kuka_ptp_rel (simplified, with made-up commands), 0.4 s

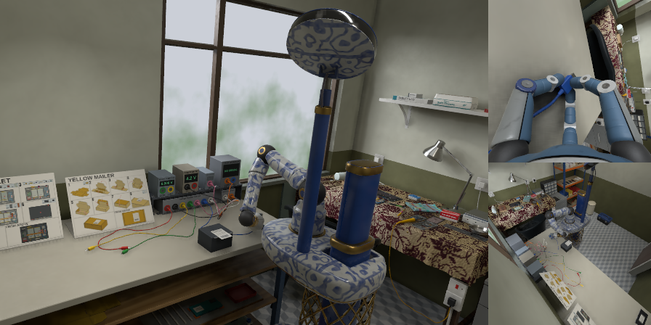R joints 7 71 33 131 69 -98 64, 417 -57 20, 45 -77 -46, -63 -63 45, 14, tips 0 -18 146, 8 5 142, -14 10 145. Torso joints 526. Base. Camera -877 1141 818, 75 -61 -26, -61 -79 9

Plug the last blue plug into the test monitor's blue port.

PTP_REL {A1 0.07, A2 -0.28, A3 0.14, A4 0.17, A5 0.13, A6 0.01, A7 -0.10}
GRIP(0.0)
SET_thumb({thumb_x 0.0, thumb_y 2.5, thumb_z -1.9})
SET_index({index_x -0.4, index_y 0.3, index_z -0.2})
SET_middle({middle_x 2.3, middle_y -2.8, middle_z -2.4})
